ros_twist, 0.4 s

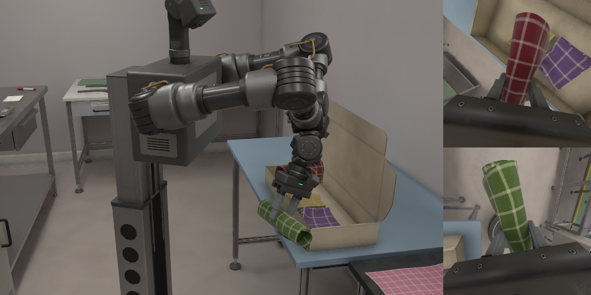R 407 -182 176, -28 -33 -90, -62 -65 44, 45. L 409 174 176, -28 34 -90, 65 -62 -44, 45. Base. Camera 563 -1280 776, -27 90 -34, 96 28 -1

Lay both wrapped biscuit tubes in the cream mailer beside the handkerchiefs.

right_twist: {linear: {x: 0.000, y: 0.000, z: 0.000}, angular: {x: 0.00, y: 0.00, z: 0.00}}
right_gripper: {position: 0.040}
left_twist: {linear: {x: 0.000, y: 0.000, z: 0.000}, angular: {x: 0.00, y: 0.00, z: 0.00}}
left_gripper: {position: 0.040}
cmd_vel: {linear: {x: 0.000, y: 0.000}, angular: {z: 0.121}}
